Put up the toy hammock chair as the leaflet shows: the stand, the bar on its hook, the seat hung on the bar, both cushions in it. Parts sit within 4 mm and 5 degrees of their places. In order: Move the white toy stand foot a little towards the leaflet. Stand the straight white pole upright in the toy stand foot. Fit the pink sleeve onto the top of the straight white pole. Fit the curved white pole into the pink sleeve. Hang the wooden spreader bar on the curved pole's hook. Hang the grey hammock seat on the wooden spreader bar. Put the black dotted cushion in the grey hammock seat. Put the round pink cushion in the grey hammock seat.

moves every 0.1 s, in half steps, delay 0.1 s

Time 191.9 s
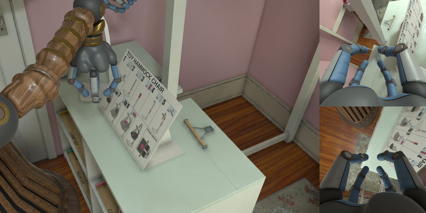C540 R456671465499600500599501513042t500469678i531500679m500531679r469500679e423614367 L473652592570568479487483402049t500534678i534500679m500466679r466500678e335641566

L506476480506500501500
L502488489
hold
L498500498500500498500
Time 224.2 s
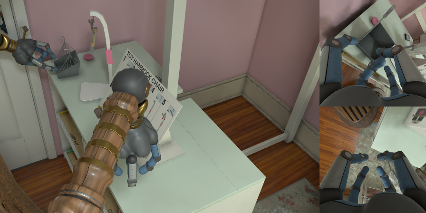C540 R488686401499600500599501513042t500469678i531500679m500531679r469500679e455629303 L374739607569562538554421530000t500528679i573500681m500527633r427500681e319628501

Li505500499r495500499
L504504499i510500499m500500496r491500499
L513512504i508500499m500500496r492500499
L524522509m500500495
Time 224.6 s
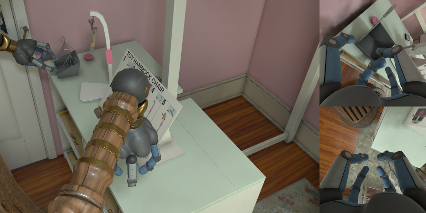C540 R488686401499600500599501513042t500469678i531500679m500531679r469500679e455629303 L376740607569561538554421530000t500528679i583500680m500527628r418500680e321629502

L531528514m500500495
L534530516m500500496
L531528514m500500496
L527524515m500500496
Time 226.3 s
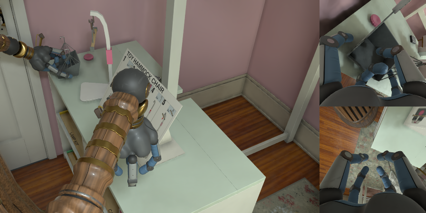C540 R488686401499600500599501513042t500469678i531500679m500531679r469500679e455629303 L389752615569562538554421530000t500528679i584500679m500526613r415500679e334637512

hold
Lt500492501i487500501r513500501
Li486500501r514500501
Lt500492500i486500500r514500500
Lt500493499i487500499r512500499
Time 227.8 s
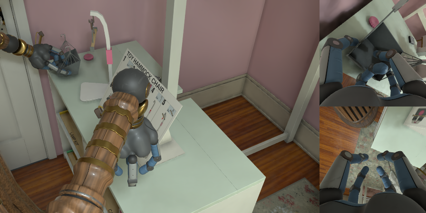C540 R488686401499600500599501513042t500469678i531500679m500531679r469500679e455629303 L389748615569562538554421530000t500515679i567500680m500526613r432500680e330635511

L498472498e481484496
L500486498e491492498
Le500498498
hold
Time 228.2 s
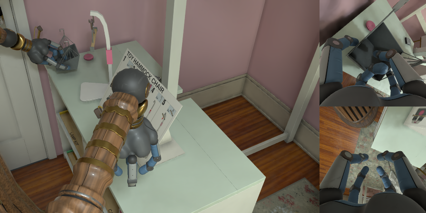C540 R488686401499600500599501513042t500469678i531500679m500531679r469500679e455629303 L389742614569562538554421530000t500515679i567500680m500526613r432500680e325631510

hold
L504494491500502498500
L512488479498506498500
L522480465496512501500
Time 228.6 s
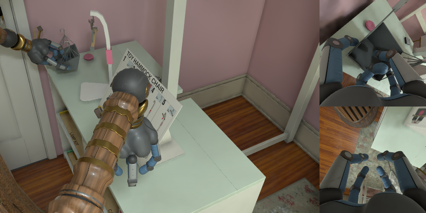C540 R488686401499600500599501513042t500469678i531500679m500531679r469500679e455629303 L390742613570561537554421530000t500515679i567500680m500526613r432500680e324630509

L528474454496516501500
L532472447494518501500
L533470442494518501500e465458511
L533466440495518503500e462450516
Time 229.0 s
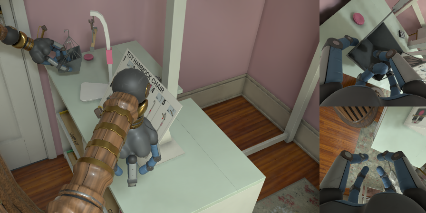C540 R488686401499600500599501513042t500469678i531500679m500531679r469500679e455629303 L397737603572564527558423526000t500515679i567500680m500526613r432500680e317623510

L531466439493518507500e465454509
L528464437496518511500e469460500
L526460438498516513500e469460498
L523458440499512515500e468452502
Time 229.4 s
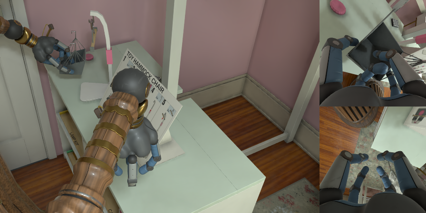C540 R488686401499600500599501513042t500469678i531500679m500531679r469500679e455629303 L403729589570569516566428521000t500515679i567500680m500526613r432500680e310613511

L521456441499510516500e470446512
L517458450501506516500e474450511
L512464459503504516500e480472490
L510468467505502513500e488496468
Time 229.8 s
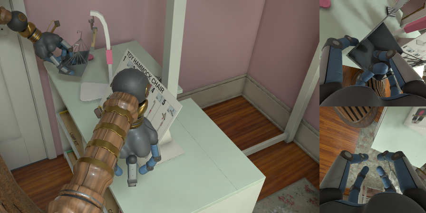C540 R488686401499600500599501513042t500469678i531500679m500531679r469500679e455629303 L408721577562578512576437516000t500515679i567500680m500526613r432500680e304603511

L506474476504500511500e493508463
L503482485504498507500
L501490494
L500496498
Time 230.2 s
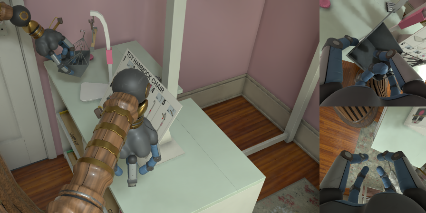C540 R488686401499600500599501513042t500469678i531500679m500531679r469500679e455629303 L409717573556582515581443515000t500515679i567500680m500526613r432500680e302604505

hold
hold
hold
L504502499500502502500e506512501
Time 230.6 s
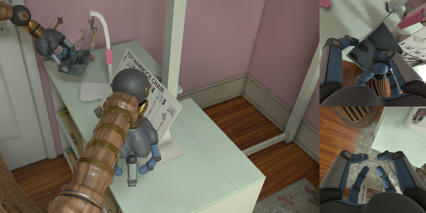C540 R488686401499600500599501513042t500469678i531500679m500531679r469500679e455629303 L409717573555582515581443515000t500515679i567500680m500526613r432500680e302604505

L513506502499504504500e514526497
L523510502499506506500e523542493
L531514502500504510500e533554489
L535512501498502513500e540564486
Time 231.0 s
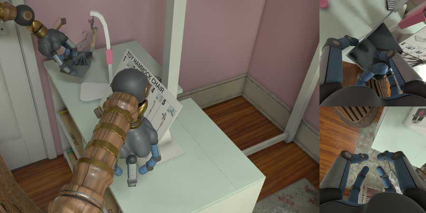C540 R488686401499600500599501513042t500469678i531500679m500531679r469500679e455629303 L413719574553584513583446512000t500515679i567500680m500526613r432500680e307612504

L537506501499500515500e543564481
L535498501500500510500e542560477
L531488500501500506500e538552474
L522478500e529542474
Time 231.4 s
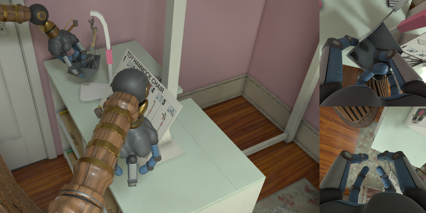C540 R488686401499600500599501513042t500469678i531500679m500531679r469500679e455629303 L421720574546588512587453512000t500515679i567500680m500526613r432500680e316625499

L518470500e517522482
L512474500500500490500e501504485
L508482498502500477500e490494480
L504494497502500469500
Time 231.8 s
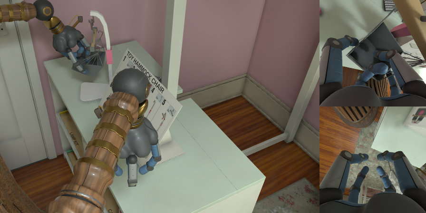C540 R488686401499600500599501514042t500469678i531500679m500531679r469500679e455629303 L425715574549586512585449512000t500515679i567500680m500526613r432500680e317628495

L502502498501500465500
L502510500502500469500
L502514502501500475500
L506516499500500482500
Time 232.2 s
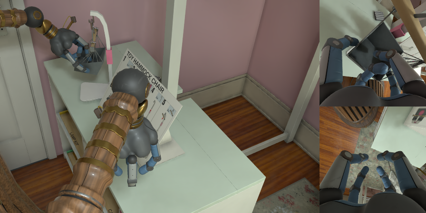C540 R488686401499600500599501513042t500469678i531500679m500531679r469500679e455629303 L427715574567573513572431511000t500515679i567500680m500526613r432500680e317628490

L506516499502498487500e511512492
L506514501502498491500
L506512499501500494500
L504506497499496496500
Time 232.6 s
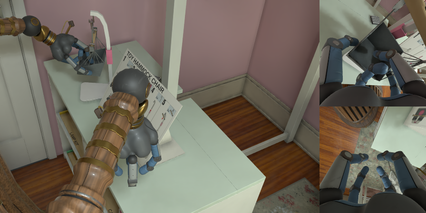C540 R488686401499600500599501513042t500469678i531500679m500531679r469500679e455629303 L429719575574566514565425511000t500515679i567500680m500526613r432500680e319631489

L499500496500492498500
L497498495500488500500
L498500492500488500500
hold
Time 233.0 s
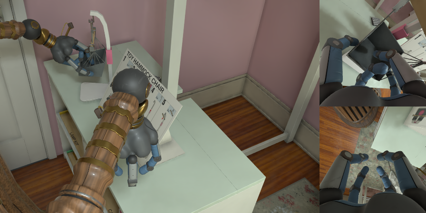C540 R488686401499600500599501513042t500469678i531500679m500531679r469500679e455629303 L429719574573566518564424515000t500515679i567501680m500526613r432500680e320632486

hold
hold
hold
L498498498
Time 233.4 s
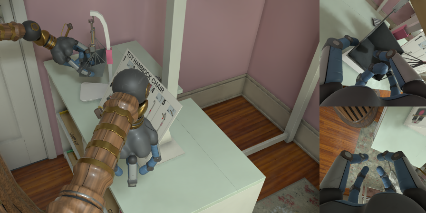C540 R488686401499600500599501513042t500469678i531500679m500531679r469500679e455629303 L429720574573565520563424517000t500515679i567501680m500526613r432501680e320632484

Li514500500r486500500
hold
Li514500500r486500500
Li513500499r488500499
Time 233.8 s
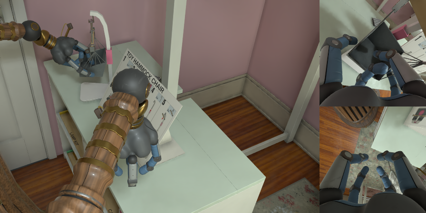C540 R488686401499600500599501513042t500469678i531500679m500531679r469500679e455629303 L429719574573566520563424517000t500515679i576501680m500526613r424501680e320632484

Li506500499r495500499
Li502500499
Lr501499499
hold
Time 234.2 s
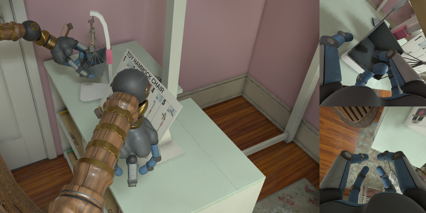C540 R488686401499600500599501513042t500469678i531500679m500531679r469500679e455629303 L429719574573565520563424517000t500515679i585501679m500526613r414501679e320632484

hold
Lt500497498
Lt500498498
hold
Lt500499499
L494496499t500499498
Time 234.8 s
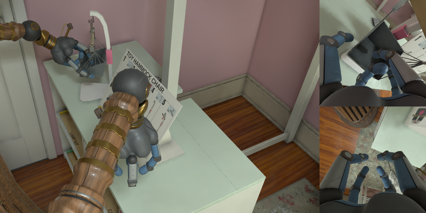C540 R488686401499600500599501513042t500469678i531500679m500531679r469500679e455629303 L429719574573565520563424517000t500513677i584501679m500526613r415500679e320632484

L487488496
L474476491t500499498
L456462486t500498498
L446454486t500497498e462460475
